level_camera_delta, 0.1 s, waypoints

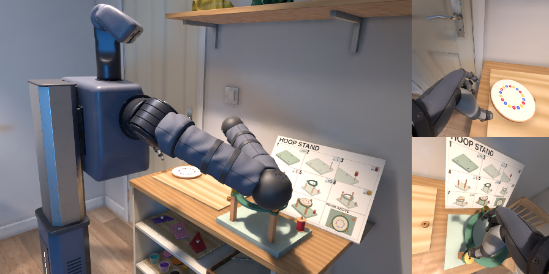R 174 425 1019, -10 99 13, 98 7 20, 53, tips 15 0 124, 15 93 125, 6 43 74, -10 40 67, -21 39 60. L -180 512 1500, 56 80 -19, -33 1 -94, 53, tips 15 0 125, 15 -93 125, 6 -43 74, -10 -40 66, -21 -39 60. Base. Camera 600, 1 26 96, 100 -4 0

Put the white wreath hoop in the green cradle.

R463507591512477506501t501500500i500500500m500500500r500500500l500500500 L533539494500514503499t500500500i499500500m500500500r500499499l500500500
